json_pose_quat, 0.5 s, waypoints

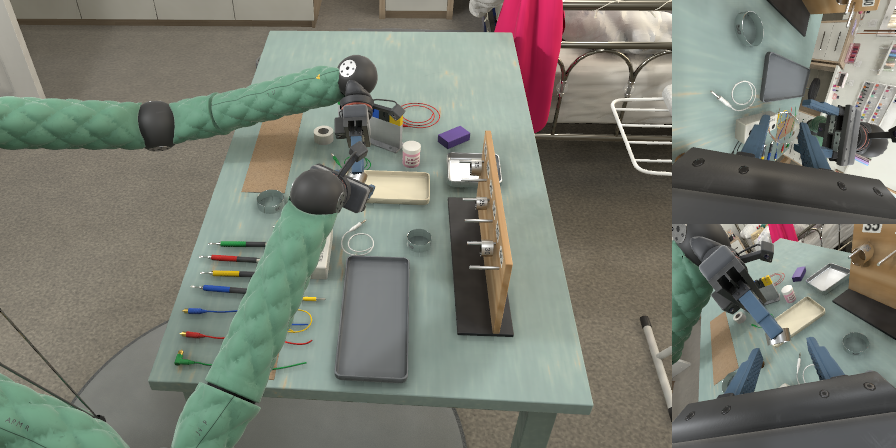R 890 0 159, 47 71 -53, 75 -64 -19, 62. L 913 48 145, -22 -81 -54, -21 -50 84, 39. Base. Camera 638 -993 978, 16 73 -67, 97 -24 -4
{"right": {"position": [0.890, 0.000, 0.159], "rotation": [0.278, -0.812, -0.324, -0.399], "gripper": 0.062}, "left": {"position": [0.913, 0.048, 0.145], "rotation": [0.477, 0.866, -0.144, -0.045], "gripper": 0.039}, "base": [0.000, 0.000, 0.000]}

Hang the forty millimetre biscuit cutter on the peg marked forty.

{"right": {"position": [0.886, 0.004, 0.157], "rotation": [0.276, -0.807, -0.328, -0.407]}, "left": {"position": [0.915, 0.044, 0.146], "rotation": [0.486, 0.860, -0.147, -0.050], "gripper": 0.030}}
